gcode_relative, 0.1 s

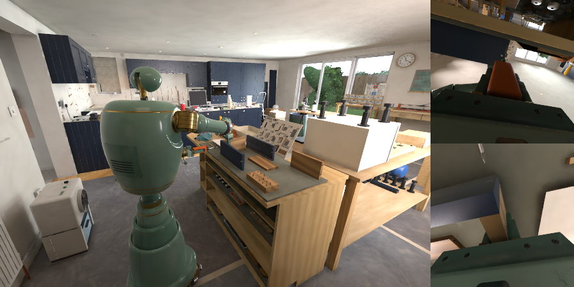R 638 -332 922, 10 -12 -99, 76 65 0, 18. L 474 -140 929, 66 -75 0, 75 66 -1, 42. Base. Camera -758 -629 1431, 91 27 -32, 28 -96 -1

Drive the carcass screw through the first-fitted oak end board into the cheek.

T1 G91 G1 X0.0 Y0.0 Z0.0 A0.0 B0.0 C0.0 S0.1
T2 G91 G1 X-4.4 Y3.8 Z-0.8 A0.0 B0.0 C0.0 S31.8
